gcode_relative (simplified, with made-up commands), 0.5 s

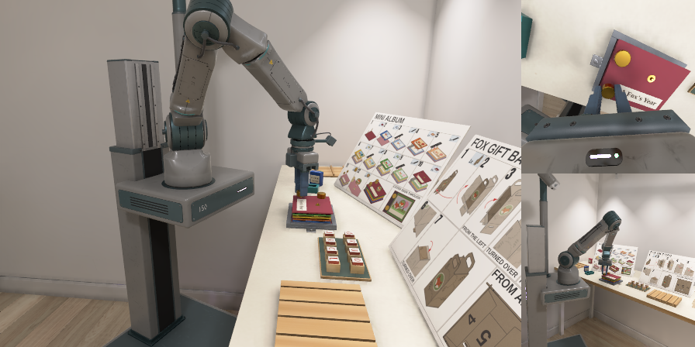R 395 112 63, -1 1 -100, 78 -63 -1, 23. Base. Camera 791 -773 370, -50 83 -26, 86 52 0

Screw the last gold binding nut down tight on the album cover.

G91 G1 X0.6 Y1.4 Z-3.8 A0.0 B-0.5 C0.0 S12.7
